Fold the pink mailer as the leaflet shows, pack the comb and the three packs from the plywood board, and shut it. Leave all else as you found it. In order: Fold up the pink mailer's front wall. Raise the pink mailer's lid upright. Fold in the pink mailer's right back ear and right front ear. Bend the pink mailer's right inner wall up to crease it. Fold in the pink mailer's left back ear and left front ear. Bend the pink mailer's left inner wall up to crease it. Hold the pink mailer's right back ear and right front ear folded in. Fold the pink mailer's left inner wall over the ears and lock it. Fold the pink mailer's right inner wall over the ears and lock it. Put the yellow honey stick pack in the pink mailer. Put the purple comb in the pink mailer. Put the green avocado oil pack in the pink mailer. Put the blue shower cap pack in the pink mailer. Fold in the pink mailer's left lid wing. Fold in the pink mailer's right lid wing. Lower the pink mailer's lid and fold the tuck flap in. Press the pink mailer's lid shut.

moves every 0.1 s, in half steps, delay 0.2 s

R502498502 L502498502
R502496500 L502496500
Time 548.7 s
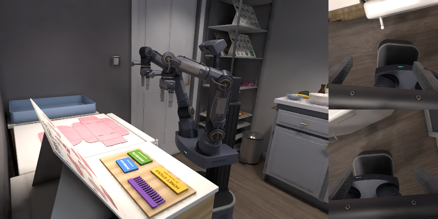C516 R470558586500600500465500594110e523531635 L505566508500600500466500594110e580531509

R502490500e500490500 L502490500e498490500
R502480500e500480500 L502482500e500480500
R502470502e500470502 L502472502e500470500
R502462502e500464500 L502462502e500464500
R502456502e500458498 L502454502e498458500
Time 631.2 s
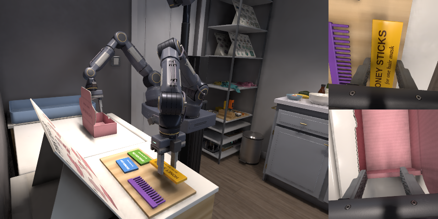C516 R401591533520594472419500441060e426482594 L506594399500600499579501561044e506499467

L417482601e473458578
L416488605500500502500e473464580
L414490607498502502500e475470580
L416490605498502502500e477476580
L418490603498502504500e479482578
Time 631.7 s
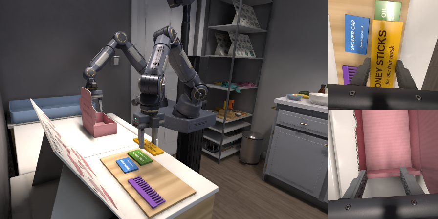C516 R401591533520594472419500441060e426482594 L483586427497600497580504560044e500483491

L417490601e479486576
L418492603500502502500e481492574
L416492603498502504500e481498576
L418492603e481502576
L418490603e483506574
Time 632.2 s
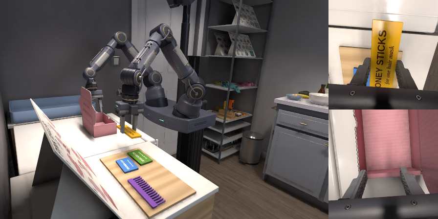C516 R401591533520594472419500441060e426482594 L460584454495600495580507559044e494480513

L416492607500500502500e481512574
L418496605e483518570
L420498605500502502500e483522566
L420498605e481526564
L422498605e481530560
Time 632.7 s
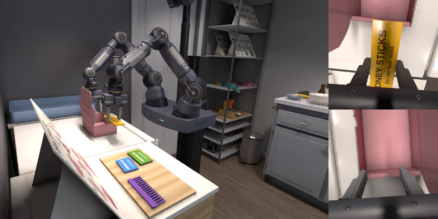C516 R401591533520594472419500441060e426482594 L440582480494600494580508559044e491482529

L422498607e481536556
L427506599e479540548
L441524577e474542534
L459530551
L480516522
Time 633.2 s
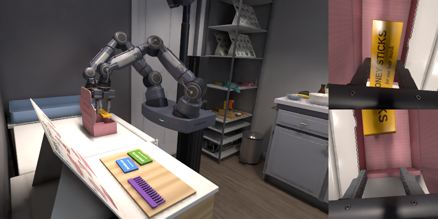C516 R401591533520594472419500441060e426483594 L418584509494600494581509558044e484493547

L498502504
hold
hold
hold
L500526498
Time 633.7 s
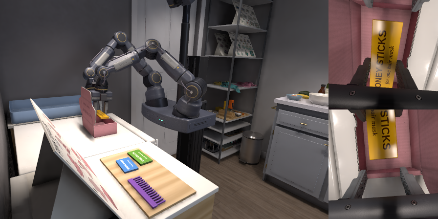C516 R401591533520594472419500441060e426482594 L415587512493600495581509558044e482495548

L498554496
L498568496
L500562498
L502548498
L502528500e490518504
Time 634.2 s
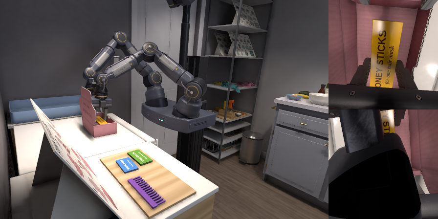C516 R401591533520594472419500441060e426482594 L414600511493600495581509558044e478501547

L502518498
L502514500
L502508500
hold
hold
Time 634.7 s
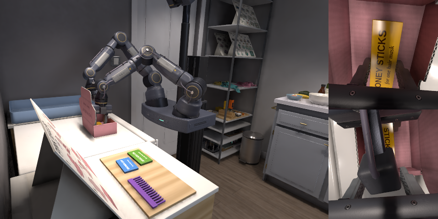C516 R401591533520594472419500441060e426482594 L414605511493600495581509558044e476504547

hold
L502498500500500500515
hold
hold
hold
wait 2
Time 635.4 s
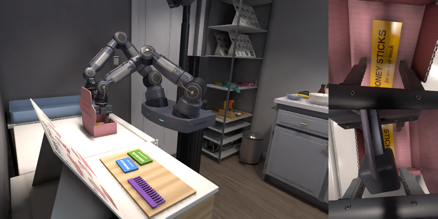C516 R401591533520594472419500441060e426482594 L414605511493600495581509558059e476504547

L504474500
L508432504
L516402500e538448507
L526396490e542446505
L543418463
L565456429
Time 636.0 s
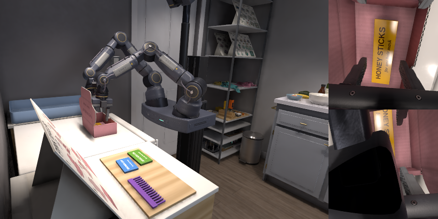C516 R401591533520594472419500441060e426482594 L416593512493600495581509558059e481498548

L581488407e525458456
L585498401e521464450
L585498401e521468446
L584498397e521472438
L582502397e517478434
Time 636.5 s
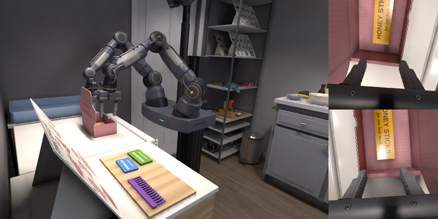C516 R401591533520594472419500441060e426482594 L435582491493600495581509558059e491483536

L577502397e513484430
L572504393e509492426
L566506389500498498500e505502420
L562508385e501512416
L556510385502498498500e497520414
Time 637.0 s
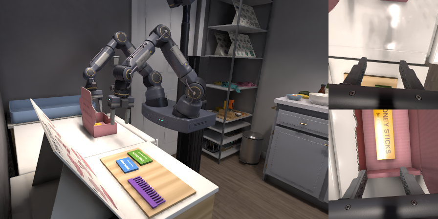C516 R401591533520594472419500441060e426483594 L455583462493600495581508558059e494479516

L552512385502498498500e497526412
L550512385502498498500e499532412
L552512383500500498500e503538412
L554512381500500496500e507546412
L554510383502498496500e511552410
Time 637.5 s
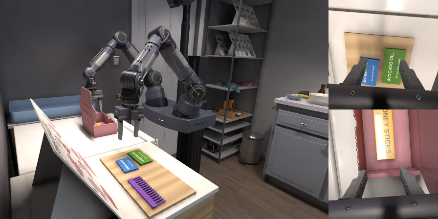C516 R401591533520594472419500441060e426482594 L468586434495600497580506560059e494485497

L550510385e513558412
L550512385500498498500
L552512383500498498500
L550510387
L547510397500500500500
